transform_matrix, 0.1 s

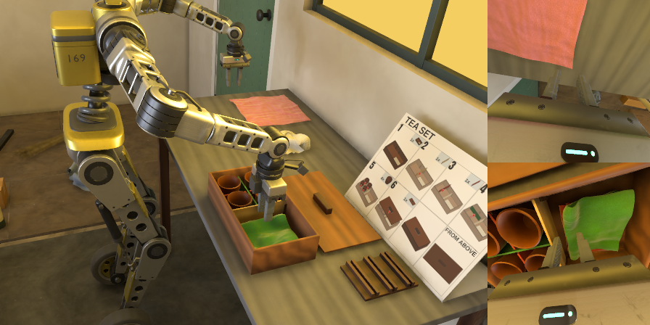R 344 -489 64, 0 0 -100, 4 -100 0, 30. L 512 302 82, 0 0 -100, -100 -2 0, 32. Base. Camera -58 -1337 803, 31 79 -53, 94 -32 7
right matrix: 0.999 0.043 0.005 0.344 0.043 -0.999 0.002 -0.489 0.005 -0.002 -1.000 0.064; gripper: 0.030
left matrix: 0.019 -1.000 -0.002 0.512 -1.000 -0.019 0.002 0.302 -0.002 0.002 -1.000 0.082; gripper: 0.032
base: 0.000 0.000 0.000

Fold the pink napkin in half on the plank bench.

right matrix: 0.999 0.043 0.004 0.344 0.043 -0.999 0.003 -0.488 0.004 -0.003 -1.000 0.088
left matrix: 0.018 -1.000 -0.003 0.512 -1.000 -0.018 0.002 0.302 -0.002 0.003 -1.000 0.082
